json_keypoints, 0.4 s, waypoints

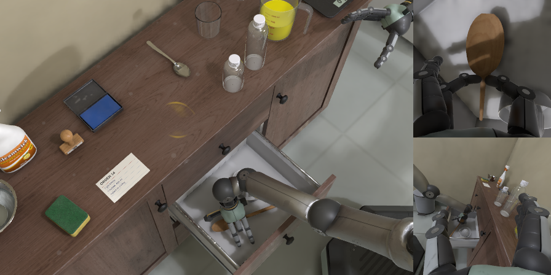R 538 -138 934, 17 98 -7, 91 -13 39, 126, tips 0 -75 145, 23 74 147, 0 74 147, -23 74 147. L 530 333 361, -23 -5 -97, 89 -42 -19, 3, tips 0 13 128, 23 -77 145, 0 -8 130, -23 -88 141. Camera 219 738 2017, 33 -30 -89, -69 -72 -2
{"right": {"points": [517.1, -255.8, 942.3, 471.4, -128.2, 905.4, 604.6, -147.7, 962.3], "thumb": [0.0, -75.3, 145.1], "index": [23.0, 73.6, 146.7], "middle": [0.0, 73.6, 146.7], "ring": [-23.0, 73.6, 146.7]}, "left": {"points": [557.7, 338.4, 478.0, 540.9, 327.6, 359.1, 520.0, 337.4, 363.5], "thumb": [0.0, 13.4, 128.4], "index": [23.0, -77.2, 145.0], "middle": [0.0, -7.8, 130.2], "ring": [-23.0, -87.5, 141.0]}}

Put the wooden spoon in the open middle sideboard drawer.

{"right": {"points": [517.1, -255.8, 941.6, 471.6, -128.1, 904.7, 604.7, -147.8, 961.5]}, "left": {"points": [558.8, 338.3, 472.8, 540.3, 328.1, 354.3, 522.5, 336.5, 358.0], "thumb": [0.0, 1.7, 120.4], "index": [23.0, -77.3, 144.9], "middle": [0.0, 12.9, 114.3], "ring": [-23.0, -88.9, 140.4]}}
